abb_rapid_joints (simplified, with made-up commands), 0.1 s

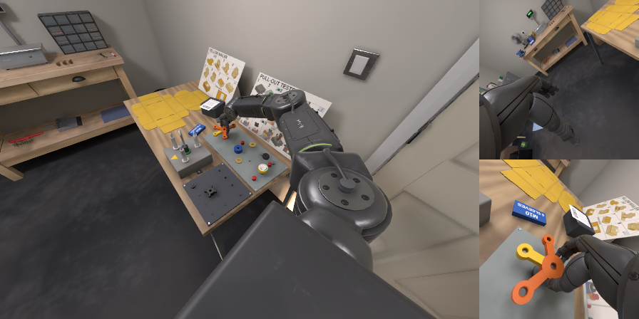R joints 82 56 -110 53 84 -31 30, 626 -524 57, 0 0 -100, 93 -36 0, 37, tips 12 12 104, 20 64 105, 5 60 105, -8 34 48, -18 34 44. L joints 136 54 -119 118 84 -68 64, 502 201 342, 0 0 -100, -100 0 0, 81, tips 13 10 103, 18 -89 104, 3 -90 105, -11 -90 102, -24 -88 86. Torso joints 734. Base. Head -48 49. Camera 107 -59 594, 44 -49 -75, -74 -67 0
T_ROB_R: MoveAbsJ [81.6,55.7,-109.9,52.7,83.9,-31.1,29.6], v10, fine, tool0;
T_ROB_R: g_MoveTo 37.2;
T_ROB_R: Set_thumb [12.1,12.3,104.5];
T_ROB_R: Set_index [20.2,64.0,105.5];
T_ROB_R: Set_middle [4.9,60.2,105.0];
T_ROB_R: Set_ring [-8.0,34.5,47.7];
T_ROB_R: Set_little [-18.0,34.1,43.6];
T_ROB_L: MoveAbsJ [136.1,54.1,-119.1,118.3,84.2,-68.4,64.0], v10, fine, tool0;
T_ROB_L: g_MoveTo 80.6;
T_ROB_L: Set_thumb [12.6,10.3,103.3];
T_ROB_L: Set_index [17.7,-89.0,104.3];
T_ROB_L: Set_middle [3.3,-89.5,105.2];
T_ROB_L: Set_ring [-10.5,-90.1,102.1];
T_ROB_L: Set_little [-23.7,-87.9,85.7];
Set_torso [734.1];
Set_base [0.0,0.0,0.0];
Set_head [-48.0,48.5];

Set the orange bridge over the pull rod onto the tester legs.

T_ROB_R: MoveAbsJ [89.8,60.0,-108.9,60.5,80.3,-39.5,31.5], v400, fine, tool0;
T_ROB_R: g_MoveTo 22.6;
T_ROB_R: Set_thumb [14.2,35.1,99.4];
T_ROB_R: Set_index [18.8,51.4,103.2];
T_ROB_R: Set_middle [4.9,49.2,102.0];
T_ROB_R: Set_ring [-9.0,35.5,46.7];
T_ROB_R: Set_little [-18.0,35.1,42.6];
T_ROB_L: MoveAbsJ [136.1,54.1,-119.2,118.3,84.1,-68.3,64.0], v10, fine, tool0;
Set_base [-0.1,0.0,0.0];
